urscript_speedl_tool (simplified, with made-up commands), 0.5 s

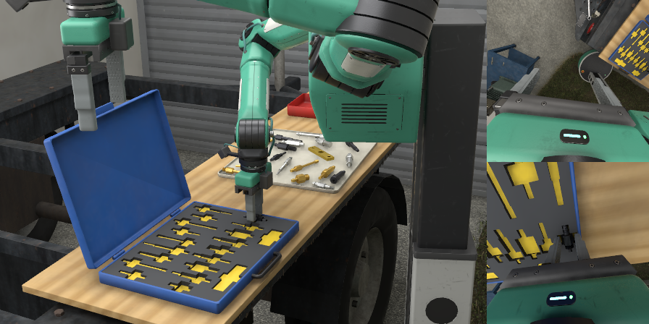R 0 787 1643, -1 100 0, 46 0 89, 28. L -192 277 916, 0 100 0, 15 0 99, 110. Base. Camera 827, -1 37 93, 100 4 0

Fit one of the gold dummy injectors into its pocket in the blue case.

right: speedl(in_tool([0.041, 0.078, -0.079, -0.01, 0.00, -0.08]), a=5)
right: rq_move(178)
left: speedl(in_tool([0.000, 0.000, 0.000, 0.00, 0.00, 0.00]), a=5)
left: rq_move(0)
set_base([0.000, 0.000, 0.000])
